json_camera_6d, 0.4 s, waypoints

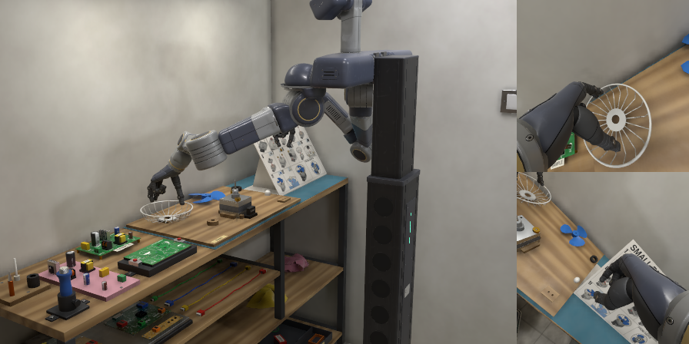R 98 -109 2210, 2 97 25, -93 -7 35, 11, tips 15 28 124, 15 65 126, 7 44 74, -10 41 66, -21 39 60. L -312 96 1971, 2 97 24, 89 10 -45, 96, tips 15 12 123, 24 -106 124, 7 -106 125, -10 -40 66, -22 -39 60. Base. Camera 1476, -2 -97 -24
{"right": {"position": [0.098, -0.109, 2.210], "rotation": [-0.355, 0.237, -0.904, -0.935, -0.071, 0.348], "gripper": 0.011, "thumb": [0.015, 0.028, 0.124], "index": [0.015, 0.065, 0.126], "middle": [0.007, 0.044, 0.074], "ring": [-0.010, 0.041, 0.066], "little": [-0.021, 0.039, 0.060]}, "left": {"position": [-0.312, 0.096, 1.971], "rotation": [0.461, -0.218, 0.860, 0.887, 0.095, -0.452], "gripper": 0.096, "thumb": [0.015, 0.012, 0.123], "index": [0.024, -0.106, 0.124], "middle": [0.007, -0.106, 0.125], "ring": [-0.010, -0.040, 0.066], "little": [-0.022, -0.039, 0.060]}, "base": [0.000, 0.000, 0.000]}

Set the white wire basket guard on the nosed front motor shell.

{"right": {"position": [0.097, -0.109, 2.210], "rotation": [-0.355, 0.237, -0.904, -0.935, -0.071, 0.348], "gripper": 0.012, "thumb": [0.015, 0.028, 0.125], "index": [0.015, 0.065, 0.126], "middle": [0.007, 0.044, 0.074], "ring": [-0.010, 0.041, 0.065], "little": [-0.021, 0.039, 0.060]}, "left": {"position": [-0.310, 0.152, 1.984], "rotation": [0.461, -0.228, 0.858, 0.887, 0.091, -0.452], "gripper": 0.096, "thumb": [0.015, 0.012, 0.123], "index": [0.024, -0.105, 0.125], "middle": [0.006, -0.107, 0.125], "ring": [-0.010, -0.040, 0.066], "little": [-0.022, -0.039, 0.060]}, "base": [0.000, 0.000, 0.000]}
